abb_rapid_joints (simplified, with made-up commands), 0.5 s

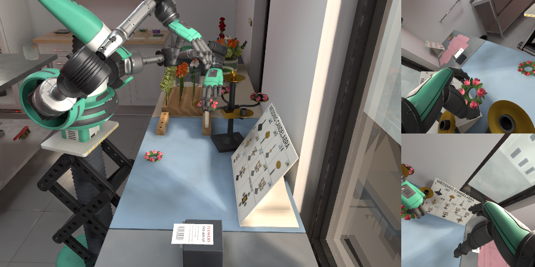R joints 126 28 -76 94 -93 103 -115, 452 -40 469, -1 0 -100, 100 0 -1, 96, tips 15 -12 123, 21 106 124, 4 106 125, -13 107 122, -28 104 102. L joints 91 54 -72 95 117 -79 -48, 476 147 258, 2 -2 -100, 0 100 -2, 76, tips 15 -1 124, 24 -94 125, 6 -90 125, -10 -41 59, -22 -41 54. Torso joints 291. Base. Camera 718 -1024 743, -20 86 -46, 97 23 1
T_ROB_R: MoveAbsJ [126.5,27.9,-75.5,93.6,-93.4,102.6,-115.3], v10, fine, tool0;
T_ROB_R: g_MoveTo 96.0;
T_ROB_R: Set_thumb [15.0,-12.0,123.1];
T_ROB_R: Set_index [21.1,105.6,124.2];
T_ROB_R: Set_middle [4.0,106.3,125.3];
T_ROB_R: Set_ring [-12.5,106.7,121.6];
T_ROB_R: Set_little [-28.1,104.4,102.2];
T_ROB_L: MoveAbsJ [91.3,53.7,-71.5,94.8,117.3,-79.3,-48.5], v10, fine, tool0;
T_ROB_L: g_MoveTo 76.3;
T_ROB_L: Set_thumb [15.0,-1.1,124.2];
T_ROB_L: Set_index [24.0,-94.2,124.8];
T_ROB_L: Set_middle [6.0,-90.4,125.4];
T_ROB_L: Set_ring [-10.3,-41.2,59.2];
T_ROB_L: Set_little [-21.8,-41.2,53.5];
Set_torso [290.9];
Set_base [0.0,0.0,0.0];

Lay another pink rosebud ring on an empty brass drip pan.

T_ROB_R: MoveAbsJ [126.6,28.0,-75.5,93.6,-93.3,102.6,-115.4], v10, fine, tool0;
T_ROB_L: MoveAbsJ [93.4,59.4,-70.3,90.0,122.1,-88.1,-57.7], v200, fine, tool0;
T_ROB_L: g_MoveTo 61.3;
T_ROB_L: Set_thumb [14.8,-7.7,125.2];
T_ROB_L: Set_index [23.3,-89.1,125.2];
T_ROB_L: Set_middle [6.2,-89.2,125.4];
T_ROB_L: Set_ring [-10.0,-41.2,59.5];
T_ROB_L: Set_little [-21.1,-40.3,54.2];
Set_base [0.2,0.2,0.0];
